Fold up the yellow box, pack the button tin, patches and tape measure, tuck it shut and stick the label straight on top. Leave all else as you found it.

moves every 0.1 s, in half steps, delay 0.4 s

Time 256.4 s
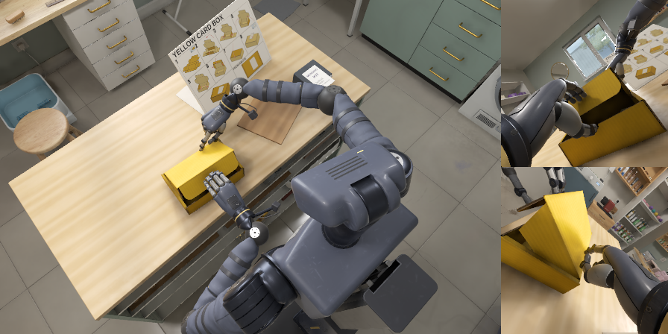C564 R459771410483598487424478438000t532578594i528610621m506540564r490537559l478538555e559718415 L469761361451561562539579453062t514492624i520414625m504415625r487414622l473412609e458766251

R504510492502500496500 L494524506500500500500i501499501e494496502
R504510492502502496500i506497501 L496524505
R504510492502502496500 L496524505500500500500
R506510491502502496500 L498526504i501497500
R506510491502504496500i506498500 L499528503i501496500
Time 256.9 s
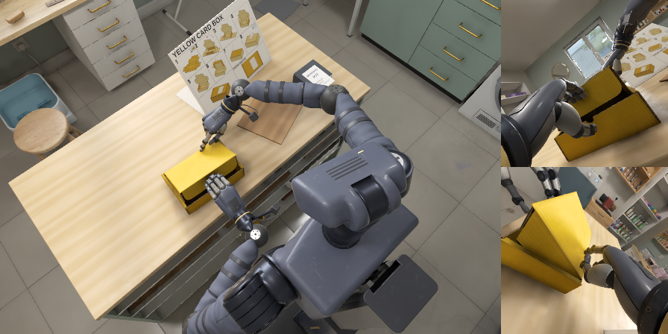C564 R460771409483598488422479441000t532578594i528611621m506540564r490537559l478538555e560718415 L469767361450559563538580454062t514492624i521416625m504415625r487414622l473412609e458765250

R506510491502504496500 L498526501m500499501
R505510489502502496500i505497500 L498522501i501496500
R504510492502500496500i504495501 L498514501
Li500497500
Ri504494502 Li500497500
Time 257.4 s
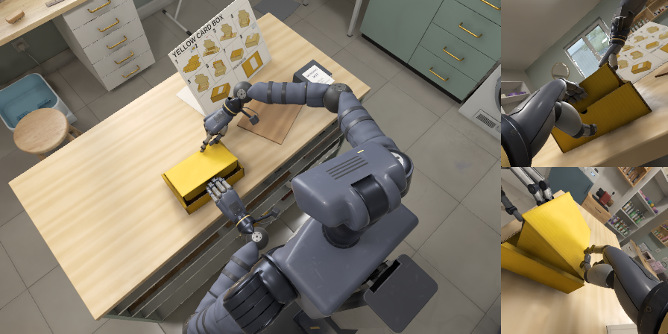C564 R461772408484598489418480446000t532578594i530612621m506540564r490537559l478538555e563717416 L469773360450559564537581454062t514492624i521416626m504415625r487414622l473412609e459766249

hold
L497500502
Ri503493502 L503498493
L510492486i499497499
L509478484497500499500
Ri502493503 L505464489495500496500
